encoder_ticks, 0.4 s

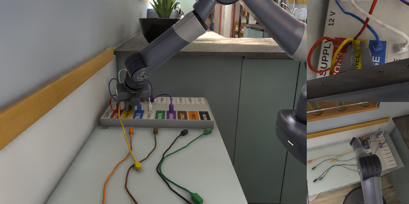R joints 4 61 67 -52 48 101, 659 -167 49, 22 -60 -77, -94 -34 0, 13. Torso joints 382. Base. Camera 514 871 383, 5 -96 -29, -100 -6 0
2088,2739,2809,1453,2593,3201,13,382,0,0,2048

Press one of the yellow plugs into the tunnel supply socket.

2088,2739,2809,1454,2594,3201,28,382,0,0,2048
